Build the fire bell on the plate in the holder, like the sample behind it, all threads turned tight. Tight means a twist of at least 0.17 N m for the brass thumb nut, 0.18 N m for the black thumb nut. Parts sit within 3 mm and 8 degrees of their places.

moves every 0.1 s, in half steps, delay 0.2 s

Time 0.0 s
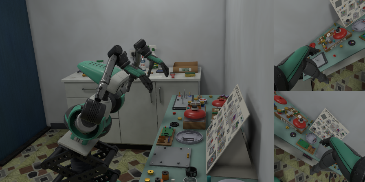C516 R499597590500600501598500478096t515488623i521606624m504606625r487607622l472604602e448602535 L529603684499600500402499522096t515512623i521394624m504394625r487393622l472396602e491608753

hold
R497494501 L497494501
R494484501e499488502 L494484501e508494496
R494470501499500497500e496474502 L494470501499500497500e512486493
R493458503e492460502 L494456501e507472493
R493450503e493456503 L493450503e503462492
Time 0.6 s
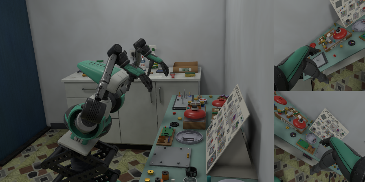C516 R498594590501600501598499478096t515488623i521606624m504606625r487607622l472604602e448600535 L529599684500600499402500522096t515512623i521394624m504394625r487393622l472396602e492607752

R494442501e497452508 L496442502e502456489
R500446500500500500500e497454508 L500446500500500500500e502458489
R500458500e495460504 L501456498e496460495
R500460500e495462504 L500460500e494462498
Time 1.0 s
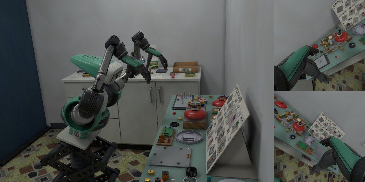C516 R497583590502600501598498478096t515488623i521606624m504606625r487607622l472604602e447590537 L528588684500600499402501522096t515512623i521394624m504394625r487393622l472396602e493598750

R500460500e495462504 L498460499e493462500
R500458500e493460503 L498458499e494460498
R500456500e491456503 L500456500e491456499
R500454500e489454505 L500454500e491456499
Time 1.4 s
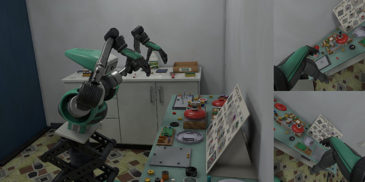C516 R497574590502600501598499478096t515488623i521606624m504606625r487607622l472604602e446582537 L528580684500600499402501522096t515512623i521394624m504394625r487393622l472396602e492590750

R500460500e491458503 L500458500e491460499
R502460501e489458502 L503460499e491460499
R502458501e489456502 L503460499e491460499
R501454498e489456505 L502456501e493458496
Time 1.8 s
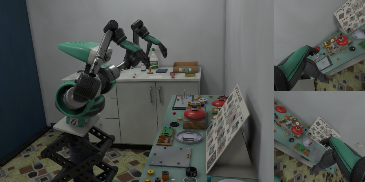C516 R497565590502600500598498478096t515488623i521606624m504606625r487607622l472604602e443573538 L528571684500600499402500522096t515512623i521394624m504394625r487393622l472396602e490581749

R501460498e492460504 L500458500e493462496
R501462498e492462504 L501460498e494464494
R503464499e495464504 L501464498e496466495
R503462499e495462504 L503462499e497466493
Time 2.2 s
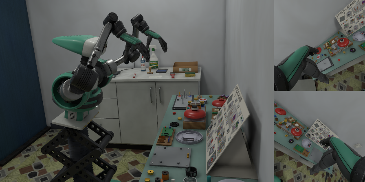C516 R498557590502600500598498478096t515488623i521606624m504606625r487607622l472604602e442564539 L528562684500600499402501522096t515512623i521394624m504394625r487393622l472396602e489573749

R502460501502500501500e494458506 L503460499499500502500e497464493
R502464501e491460503 L503464499e497466493
R503476499e494470501 L503476499e499478494
R504488498e502488501 L503488499e506494492
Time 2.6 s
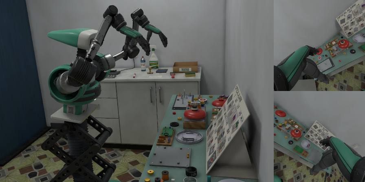C516 R498549590501600501597499478096t515488623i521606624m504606625r487607622l472604602e440556540 L529555684499600499402500522096t515512623i521394624m504394625r487393622l472396602e488566747

R504496498499500502500 L503498499502500501500e508502488
hold
hold
hold
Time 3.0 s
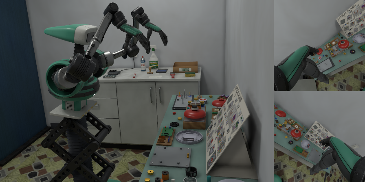C516 R499548590500600501597500478096t515488623i521606624m504606625r487607622l472604602e441555540 L529554684499600500402499522096t515512623i521394624m504394625r487393622l472396602e489566746

hold
R496498502501500498500 L497496501
R501502506504498501500
R503508514511498502500
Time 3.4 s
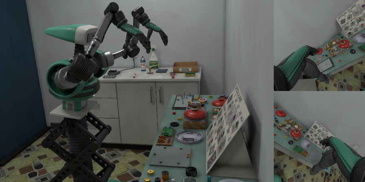C516 R499548590500600501598500478096t515488623i521606624m504606625r487607622l472604602e441555540 L529554684499600500402499522096t515512623i521394624m504394625r487393622l472396602e489566746

R503514524518496502500
R503520535526496505500
R500524548535494509500
R496526560544494513500e503528492
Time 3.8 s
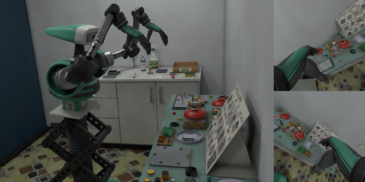C516 R499551595498599512598504480096t515488623i521606624m504606625r487607622l472604602e441558540 L529554684499600500402499522096t515512623i521394624m504394625r487393622l472396602e489566746

R492526569554496517500e499530490
R488522576562498522500
R480514580571500530500
R472504582579502540500
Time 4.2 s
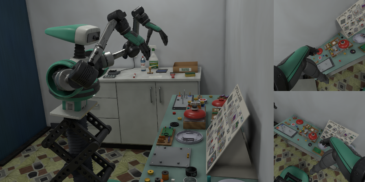C516 R498555608488591541597519487096t515488623i521606624m504606625r487607622l472604602e442562539 L529553684499600500402499522096t515512623i521394624m504394625r487393622l472396602e489566746

R466486580587506550500
R464468572592508561500
R467452557594510575500
R474436536597512589500
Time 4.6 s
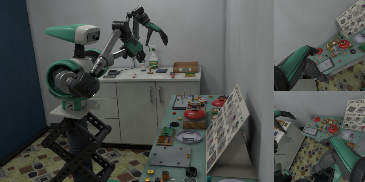C516 R490552628466540585584554508096t515488623i521606624m504606625r487607622l472604602e442576536 L529554684499600500402499522096t515512623i521394624m504394625r487393622l472396602e489566746

R488424514598512601500
R509420487598510613500
R531426461599504626500
R555442436598500635500
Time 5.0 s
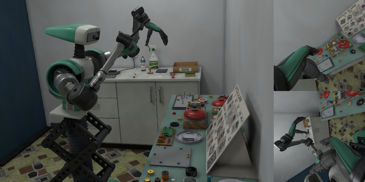C516 R488537632472466590545578544096t515488623i521606624m504606625r487607622l472604602e439585535 L529553684499600500402499522096t515512623i521394624m504394625r487393622l472396602e489566746

R578468415597494644500
R593502403598488649500
R604544398601484651500
R604586401603482652500
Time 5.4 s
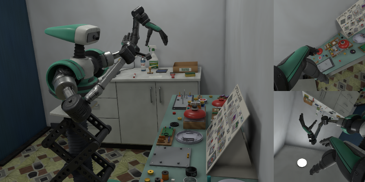C516 R502525617535418546480541589096t515488623i521606624m504606625r487607622l472604602e432597533 L529553684499600500402499522096t515512623i521394624m504394625r487393622l472396602e489566746

R597624408604480651500
R579646421600486643500
R558652435589496629500
R535642447572506612500
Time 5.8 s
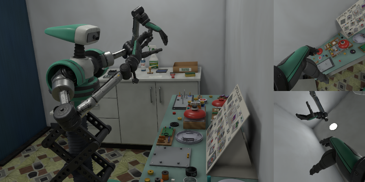C516 R527551594598486511482436574096t515488623i521606624m504606625r487607622l472604602e418607532 L529553684499600500402499522096t515512623i521394624m504394625r487393622l472396602e489566746

R516632458555512599500e474518502
R496622466541514590500e480512501
R479614474533514584500e482510502
R463602476525514579500e481500499
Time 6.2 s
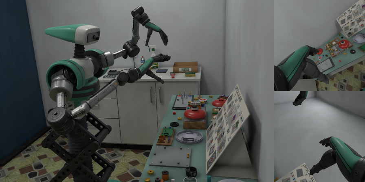C516 R530582585585551513542419540096t515488623i521606624m504606625r487607622l472604602e412611533 L529554684499600500402499522096t515512623i521394624m504394625r487393622l472396602e489566745

R451592477517516572500e481496497
R444580472512518565500e480490494
R442566464505522558500e483486493
R441552458499524552500e484482492
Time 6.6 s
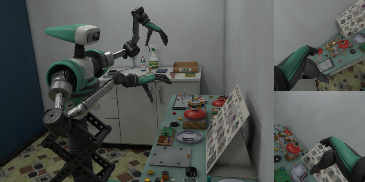C516 R520602580551584515581446523096t515488623i521606624m504606625r487607622l472604602e407611532 L529553684499600500402499522096t515512623i521394624m504394625r487393622l472396602e489566745

R442544457496526545500e486482493
R444532458495526540500e487482491
R447524460494526534500e490482493
R451520465494524530500e492484494
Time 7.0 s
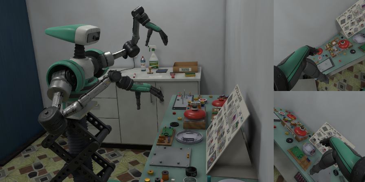C516 R507612572524597508597476507096t515488623i521606624m504606625r487607622l472604602e404607531 L529553684499600500402499522096t515512623i521394624m504394625r487393622l472396602e489566745

R458514470495522526500e493484496
R463510476494518520500e495488497
R470506480494514516500e495488497
R477504485497510512500e497492498
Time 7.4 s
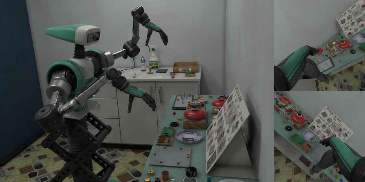C516 R497615565506600502599494492096t515488623i521606624m504606625r487607622l472604602e402605530 L529553684499600500402499522096t515512623i521394624m504394625r487393622l472396602e489566745

R485502490497506508500
R493500496498504503500
R498500499499502502500
hold
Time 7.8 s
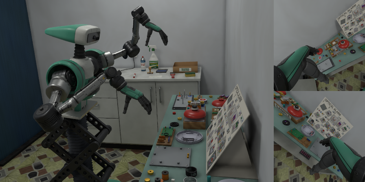C516 R494616563501600500599499486096t515488623i521606624m504606625r487607622l472604602e401604529 L529553684499600500402499522096t515512623i521394624m504394625r487393622l472396602e489566745

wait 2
Li501500500r500508501l500501501
Li502500500m501500500r500538496l502520507
Li502500500m502500500r502563471l505552498
Lr502554450l507562471
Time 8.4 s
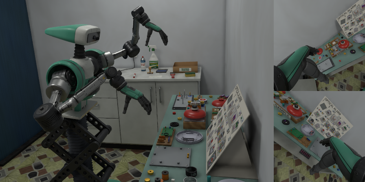C516 R494616563500600500599500486096t515488623i521606624m504606625r487607622l472604602e401604529 L529553684499600500402499522096t515512623i521394624m504394625r488395622l472396602e489566745

Lr502526452l505541452
Lr501505473l502513464
Ll500499485
Lr500500497l501500498
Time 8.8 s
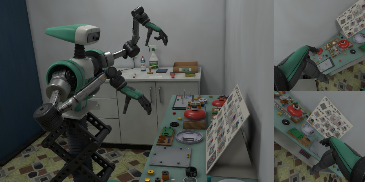C516 R494616563500600500599500486096t515488623i521606624m504606625r487607622l472604602e401604529 L529553684499600500402499522096t515512623i523394624m506394625r489460572l479462570e489566745

R496500488 L504504498t500495501i501509501m500506500l501500496
R492498468 L513512492t500489501i501514501m500511500e495496511
R487498443499500502500 L518520488t500489501i500514500m500512500l500500497e489492512
R482498423 L519522486t500488500i500511500m500512500e488494514
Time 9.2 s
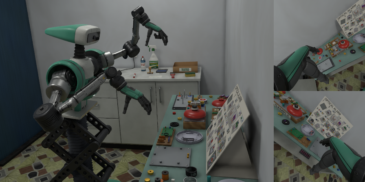C516 R494616562500600500599500486096t515488623i521606624m504606625r487607622l472604602e401604529 L529554684499600500402499522096t515511623i523397625m506395625r490460567l479461563e489566745

R481498420497500501500 L519522486t500488500i500512500m500512500e489494512
R485498432 L519524486t500487500i500513500m500512500e492492509
R489498455 L519524489498500499500t500487500i500512500m500512500e493494507
L519522489t500489500i500512500m500512500
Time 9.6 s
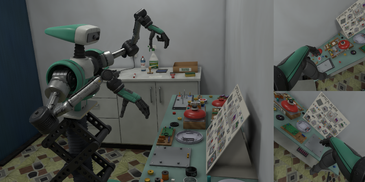C516 R490616547500600499599500486096t515488623i521606624m504606625r487607622l472604602e394610532 L534559681499600500402499522064t515494624i524417625m506413625r490460566l479461560e487564748

L519524489t500490500i500510500m500512500
L521522487t500491500i500505500m500510500
L521522487t500492500i500503500m500505500
L521522487t500497500m501503500
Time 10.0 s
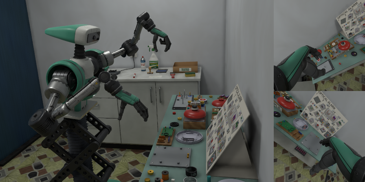C516 R489616543500600499599500486096t515488623i521606624m504606625r487607622l472604602e394611533 L538564678499600499402499522035t515480624i524431625m506428625r490460566l479461560e487565748

L519522486t500501500i500501500
L521522487t500495499i500503499m500504499r500500499l500500499
L521522487t500498500i500501500m500501500l501500500
L521522487500502500500t500495499i500502499m500502499
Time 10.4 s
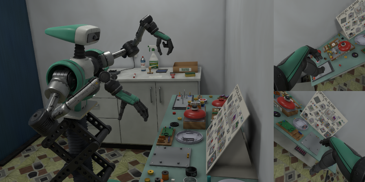C516 R489616543500600499599500486096t515488623i521606624m504606625r487607622l472604602e394611533 L542568676499600499402499522028t515476624i524433625m507433625r490460566l479461560e489566746

L519524486t500501500i500499500m500499500
L518524488
L517524489499500497500i500498501
L517524489
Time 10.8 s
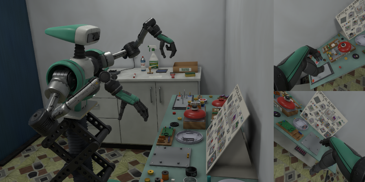C516 R489616543500600499599500486096t515488623i521606624m504606625r487607622l472604602e394611533 L546573673499600499403499523023t515472624i524434625m506434625r490460566l479461560e490568744

L516528491
L514534490
L513550492
L512572493
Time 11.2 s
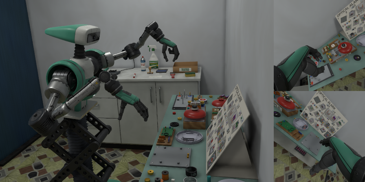C516 R489616543500600499599500486096t515488623i521606624m504606625r487607622l472604602e394611533 L550579671500600499403500523026t515474624i524433626m506433625r490460566l479461560e491571744

L508588496
L504594498
L500594500
L500596500
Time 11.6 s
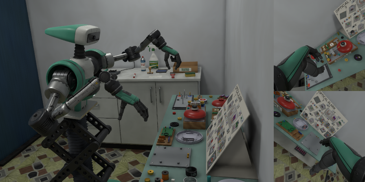C516 R489616543500600499599500486096t515488623i521606624m504606625r487607622l472604602e394611533 L552594670500600499403500523026t515474624i524433626m506433625r490460566l479461560e490578746

L500596500
L501596498
L500596500
L500594500e490528508
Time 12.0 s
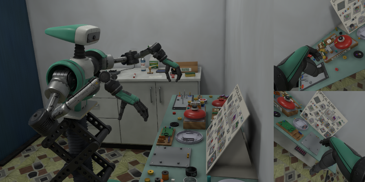C516 R489616543500600499599500486096t515488623i521606624m504606625r487607622l472604602e394611533 L552614670500600500403500523026t515474624i524433626m506433625r490460566l479461560e488586749

L500596500e491524506
L501594498
L501594498497500501500
L501586498
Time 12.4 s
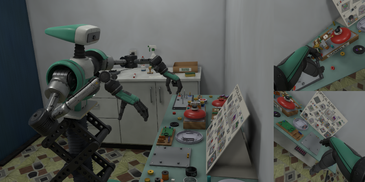C516 R489616543500600499599500486096t515488623i521606624m504606625r487607622l472604602e394610533 L552633669500600500403500523026t515474624i524433626m506433625r490460566l479461560e486591750

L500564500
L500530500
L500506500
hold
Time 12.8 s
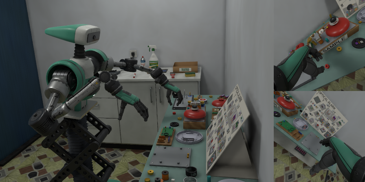C516 R489616543500600499599500486096t515488623i521606624m504606625r487607622l472604602e394611533 L552649669500600498403500523026t515474624i524433626m506433625r490460566l479461560e485596750

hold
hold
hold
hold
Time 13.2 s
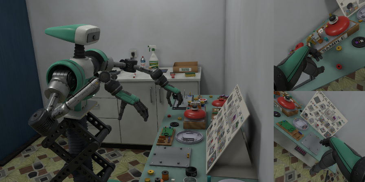C516 R489616543500600499599500486096t515488623i521606624m504606625r487607622l472604602e394610533 L552649669500600498403500523026t515474624i524433626m506433625r490460566l479461560e485596750

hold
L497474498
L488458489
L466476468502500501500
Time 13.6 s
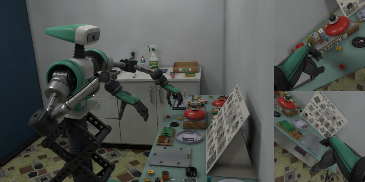C516 R489616543500600499599500486096t515488623i521606624m504606625r487607622l472604602e394610533 L552649669500600498403500523026t515474624i524433626m506433625r490460566l479461560e485596750

L443514448e515506477
L445532449
L463530466502498501500
R500498500 L482520483
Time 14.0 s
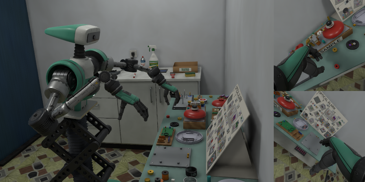C516 R489616543500600499599500486096t515488623i521606624m504606625r487607622l472604602e394610533 L546646663499600499403500523026t515474624i524433626m506433625r490460566l479461560e487596748

L493508496500500500500
hold
hold
L496518495
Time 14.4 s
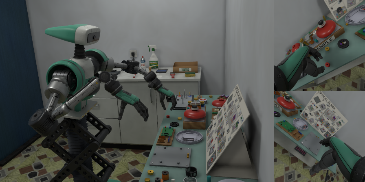C516 R489616543500600499599500486096t515488623i521606624m504606625r487607622l472604602e394611533 L541650659499600500403499522026t515474624i524433626m506433625r490460566l479461560e488598746

L496538492
L496548492
L499542494500500500500
L499534497
